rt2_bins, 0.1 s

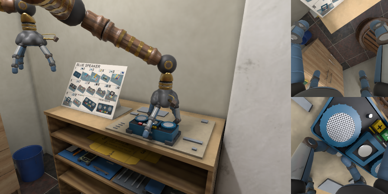R 635 -377 19, -5 1 -100, 28 96 0, 20, tips 0 -20 163, 146 0 157, 0 20 163, -146 0 158. L 609 297 262, 0 0 -100, 0 -100 0, 195, tips 0 110 179, 110 0 179, 0 -110 179, -110 0 179. Camera -52 -509 373, 91 29 -29, 30 -95 1

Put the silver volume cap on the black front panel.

0 128 128 128 128 128 128 234 128 130 128 128 128 128 128 126 128 128 128 128 128 128 128 128 128 128 0 128 128 128 128 128 128 128 128 128 128 128 128
